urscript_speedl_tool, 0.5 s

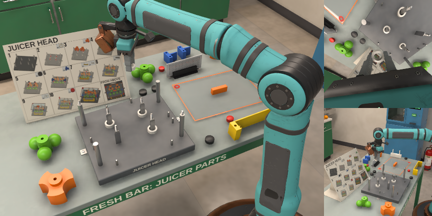R -122 666 943, 0 100 0, -18 0 -98, 32. Base. Camera 884, -1 68 73, 100 1 0

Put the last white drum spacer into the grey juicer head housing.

speedl(in_tool([0.002, 0.249, 0.096, 0.00, 0.00, 0.00]), a=5)
rq_move(209)
set_base([0.000, 0.000, 0.000])
